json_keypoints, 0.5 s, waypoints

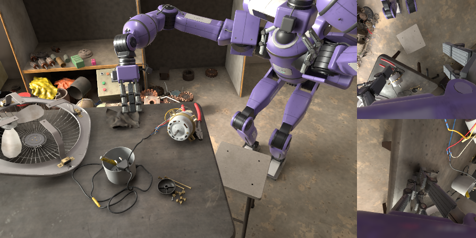R 721 -361 742, 36 39 -85, 60 60 53, 5. L 479 92 1006, 0 0 -100, 0 100 0, 128. Camera 1259 302 1433, -58 -46 -67, -62 78 0
{"right": {"points": [677.8, -407.5, 844.0, 714.1, -368.5, 735.8, 728.8, -353.6, 748.9]}, "left": {"points": [479.2, 92.4, 1125.8, 479.3, 166.5, 1005.8, 479.3, 18.5, 1005.8]}}

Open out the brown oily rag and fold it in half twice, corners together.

{"right": {"points": [685.4, -380.6, 852.2, 713.1, -364.6, 735.8, 735.6, -352.5, 746.0]}, "left": {"points": [479.4, 92.5, 1125.7, 479.4, 166.5, 1005.7, 479.4, 18.5, 1005.8]}}
